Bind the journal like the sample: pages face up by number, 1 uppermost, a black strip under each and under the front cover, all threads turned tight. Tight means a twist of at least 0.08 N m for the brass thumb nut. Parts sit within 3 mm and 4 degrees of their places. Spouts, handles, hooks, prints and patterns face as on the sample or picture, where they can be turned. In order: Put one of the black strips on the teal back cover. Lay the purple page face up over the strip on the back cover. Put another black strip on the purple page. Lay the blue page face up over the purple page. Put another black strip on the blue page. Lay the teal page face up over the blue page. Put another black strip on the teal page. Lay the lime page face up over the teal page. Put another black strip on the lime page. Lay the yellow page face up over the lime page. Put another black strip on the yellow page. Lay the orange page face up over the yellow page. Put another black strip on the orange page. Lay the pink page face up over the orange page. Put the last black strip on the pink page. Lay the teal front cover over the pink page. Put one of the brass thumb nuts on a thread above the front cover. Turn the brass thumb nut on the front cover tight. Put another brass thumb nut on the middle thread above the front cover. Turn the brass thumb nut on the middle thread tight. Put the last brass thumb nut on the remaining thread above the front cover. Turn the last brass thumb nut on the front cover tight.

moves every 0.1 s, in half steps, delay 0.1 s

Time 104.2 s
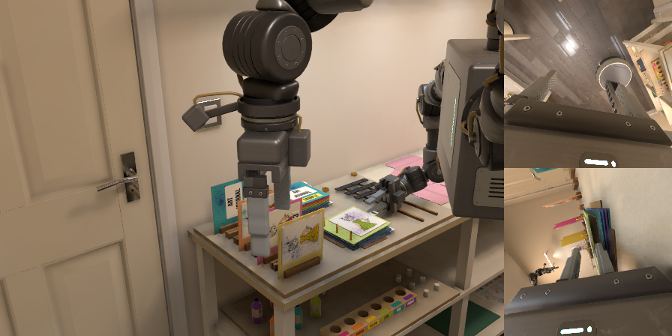C521 R584671601419518444515598510029e642595636 L501573387500600500526500596110e559493363

R527476528498508492500
R520478528498514484503
R513486528496518478500
R508494527495524472500
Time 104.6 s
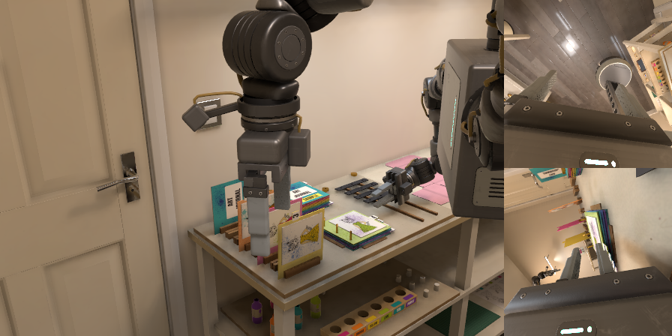C521 R590667607418522448521597508029e646588638 L501573387500600500526500596110e559493363

R506500531494526469500
R506500531494526469500
R507500529494526469500
R507500529494526469500
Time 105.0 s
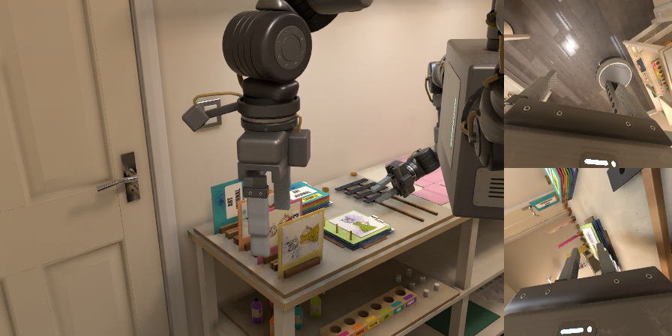C521 R591666613416538462541591499032e649577640 L501573387500600500526500596110e559493363

R507502529497526469500
R509502530495526468500
R510500528495526468500
R509500530494526469500
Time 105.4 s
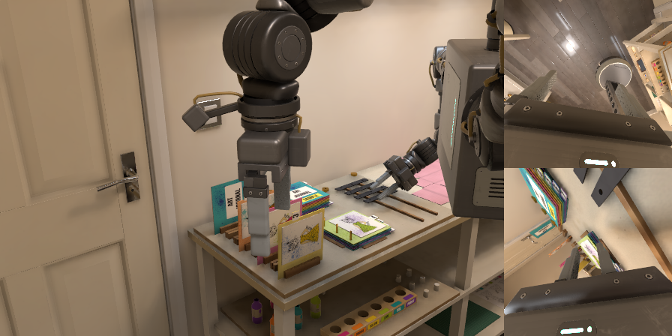C521 R593666618420555475559580486032e652566641 L501573387500600500526500596110e559493363

R510500528494526469500
R512500529494526469500
R513500528495526468500
R511502527495526468500
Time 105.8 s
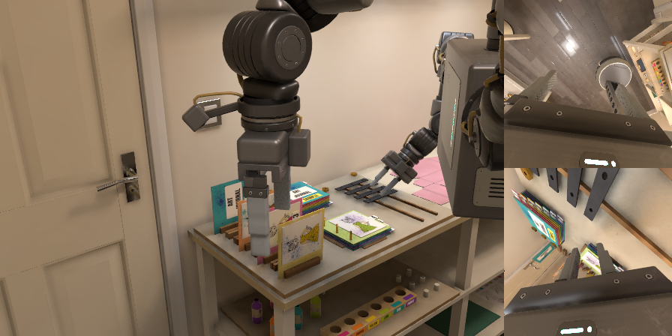C521 R595666624430570487570565471032e655556640 L501573387500600500526500596110e559493363

R511504527495526468500
R513508528494526469500
R513512528494526469500
R513514528495526468500
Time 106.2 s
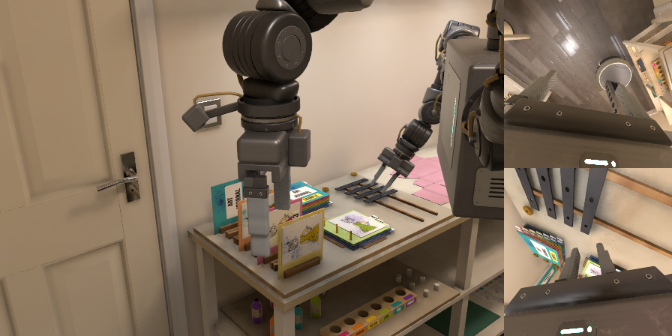C521 R597667630446584496576546454032e657550640 L501573387500600500526500596110e559493363

R514516526495526468500
R514516526495526468500
R512516525494526469500
R513516523494526469500
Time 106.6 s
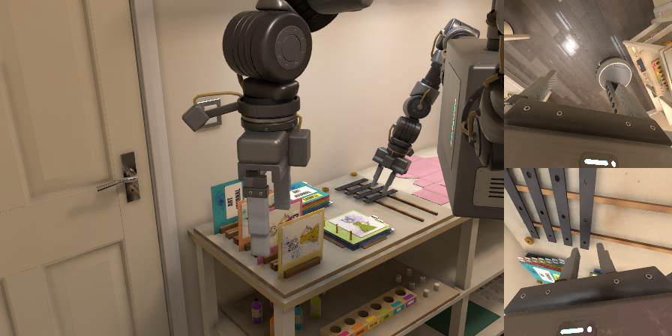C521 R600671636465594501574528439032e655551640 L501573387500600500526500596110e559493363

R514516522495526468500
R515514524495526468500
R513512521495524472500
R510510517497520476500
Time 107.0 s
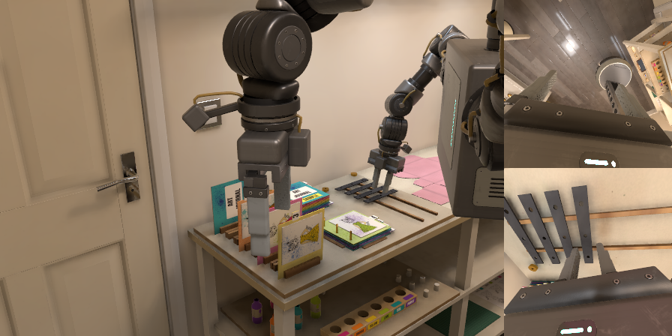C521 R603674641487599501565510425032e651556641 L501573387500600500526500596110e559493363

R508508510498512482500
R506506506499506490500
hold
hold
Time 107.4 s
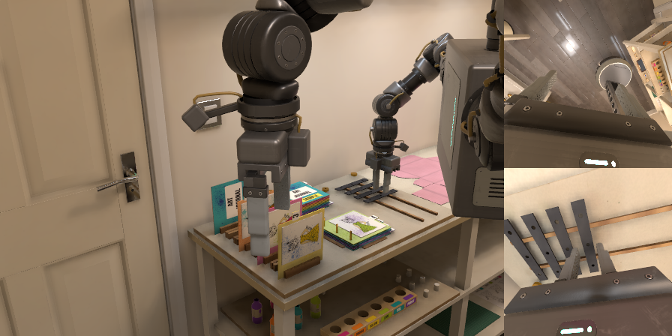C521 R604675643499600500558500418032e648561642 L501573387500600500526500596110e559493363

R500498500500500500500
hold
R500500500
R500506500
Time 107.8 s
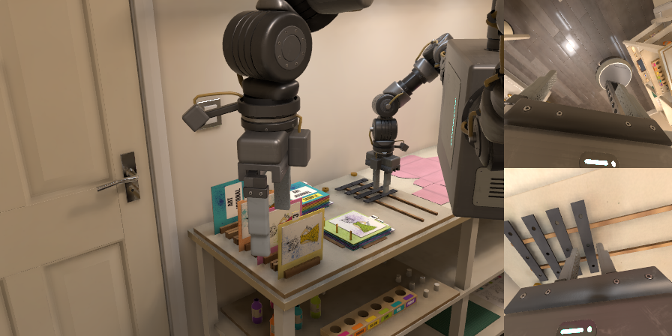C521 R604675643500600500557500418032e648561642 L501573387500600500526500596110e559493363

R502512501
R502520501
R500524500
R501522498
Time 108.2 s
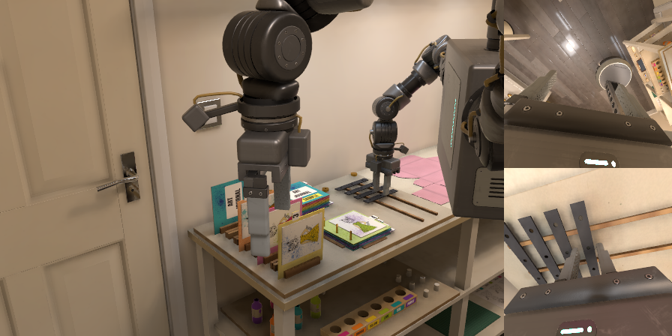C521 R604678643500600500557500418032e647563642 L501573387500600500526500596110e559493363

R501514498
R500506500
hold
hold
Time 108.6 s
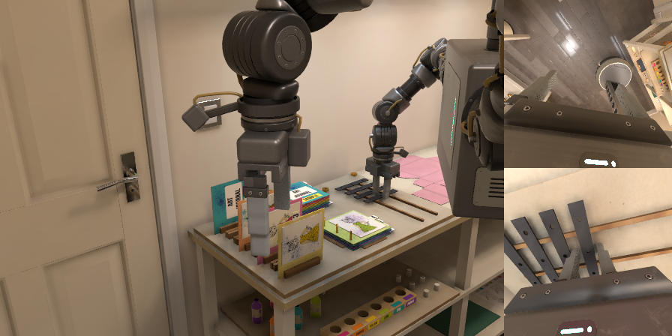C521 R604681643500600500557500418032e646565642 L501573387500600500526500596110e559493363

R500500500500500500468
hold
hold
hold
hold
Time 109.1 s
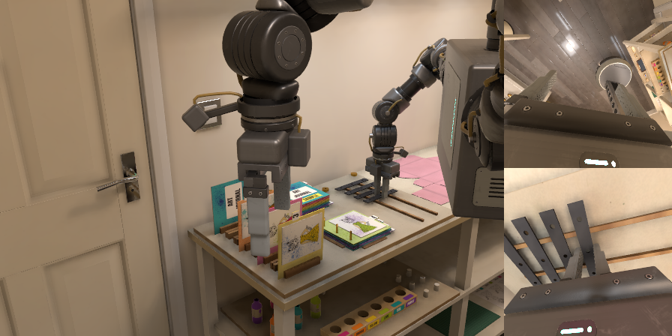C521 R604681643500600500557500418021e646565642 L501573387500600500526500596110e559493363

hold
R500490500
R499480497
R494468491500494500500
R487462479501486498500
R474464463501474498500
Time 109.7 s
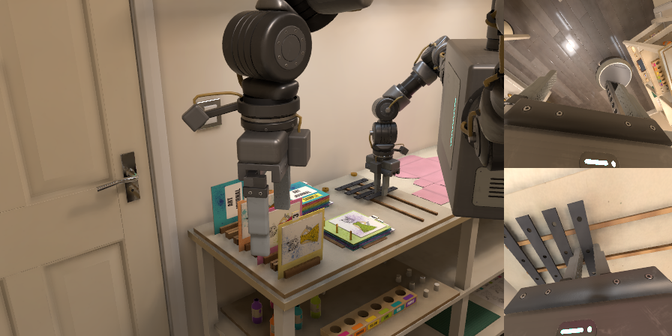C521 R604677643500600500559500419021e647563642 L501573387500600500526500596110e559493363

R464470449501466498500
R460476442501462496500
R458478440501460496500
R460480442502458497500
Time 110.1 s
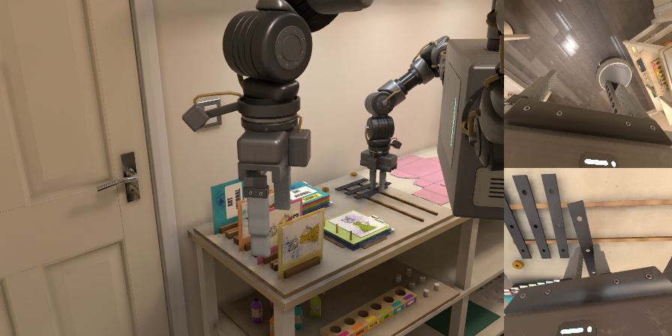C521 R598671633501600501575500434021e645564643 L501573387500600500526500596110e559493363

R458480440502458497500
R459484439502460497500
R458490440501460498500
R458496440501460498500e434542494
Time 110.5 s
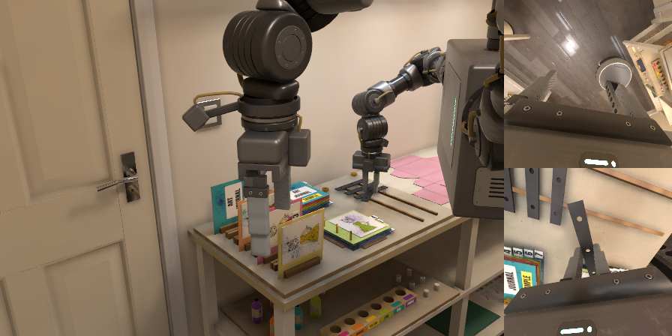C521 R589667621503600503591499458021e636572643 L501573387500600500526500596110e559493363

R458500440502460497500e424536495
R458502440502460497500e415530491
R459502439502458497500e411522489
R459502439502458497500e405508487
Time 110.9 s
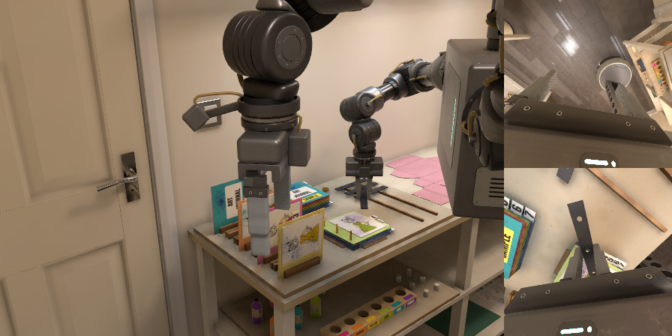C521 R581666609503600505599498486021e622580642 L501573387500600500526500596110e559493363

R458502440502460497500e401504482
R458502440502460497500e399498478
R458502440501460496500e399496471
R458502440499460497500e401488465
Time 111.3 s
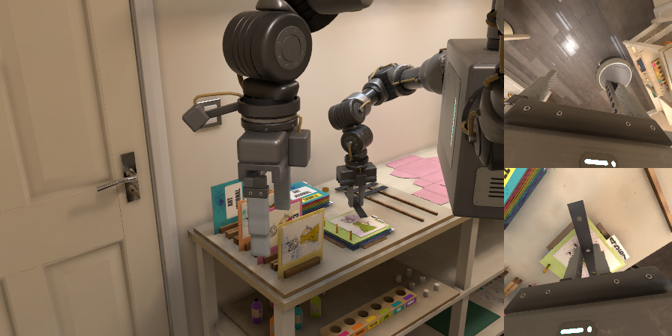C521 R572667597503600508599496515021e601581638 L501573387500600500526500596110e559493363

R459502439501460498500e400486459
R461502443501460498500e405480455
R464502447501464498500e410474451
R470502458501472498500e429474459
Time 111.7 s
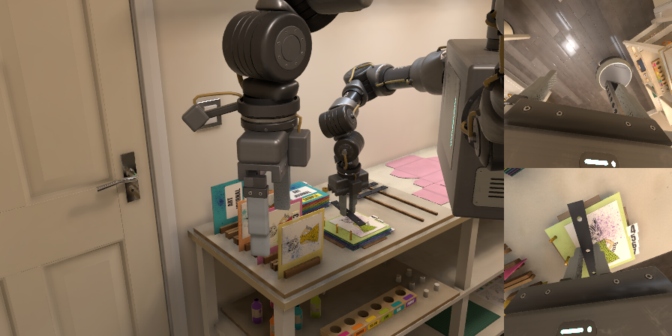C521 R563667584502599510590494543021e581578630 L501573387500600500526500596110e559493363

R478500468501480498500e444478465
R490500483501488498500e469486482
Re484486492
R500500500
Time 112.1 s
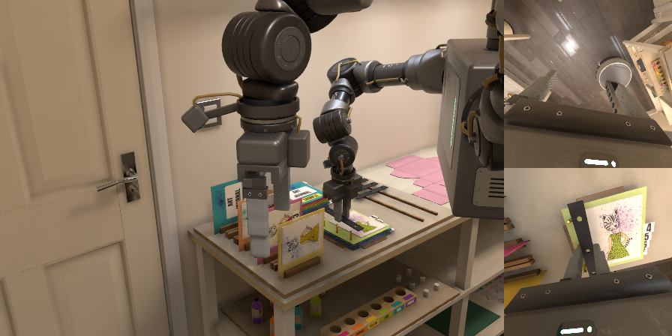C521 R559667577502599511582492556021e569574623 L501573387500600500526500596110e559493363

hold
hold
hold
R493500496e492494494
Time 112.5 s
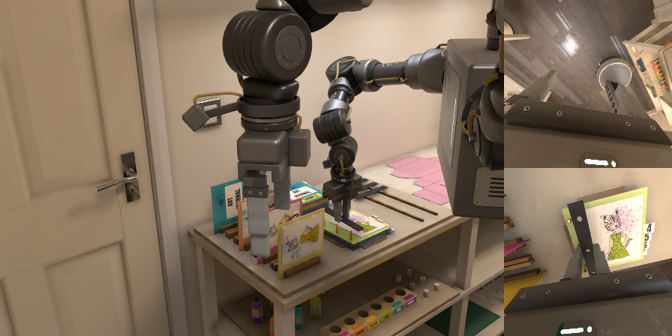C521 R559667577502599511582492557021e568572622 L501573387500600500526500596110e559493363

R488500489e482488490
R483500486e477486484
R481500485e477488484
R485502490e483492486
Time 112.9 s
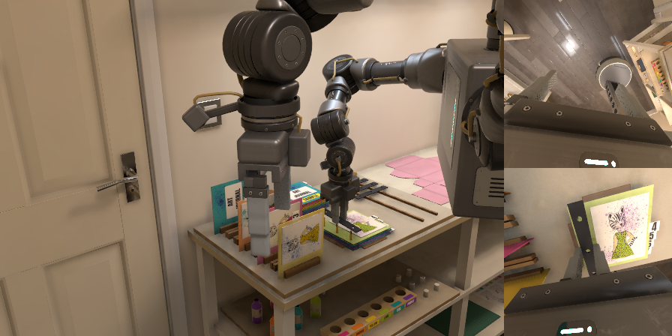C521 R556667575502599511582492557021e565571620 L501573387500600500526500596110e559493363

R495504497
R500506500
R502510501
R500514500
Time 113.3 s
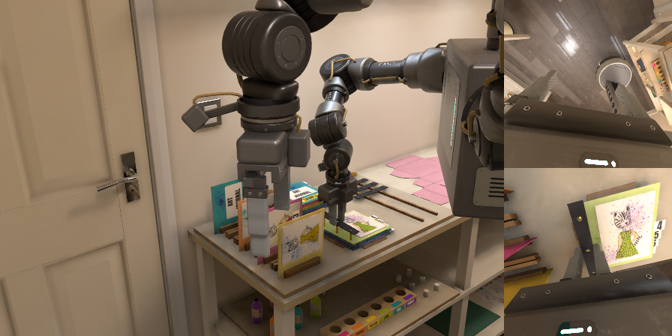C521 R555669574502599511582492557021e563570618 L501573387500600500526500596110e559493363

R500518500497500501500
R501524498492500502500
R500526500488500504500
R500526500486500503500
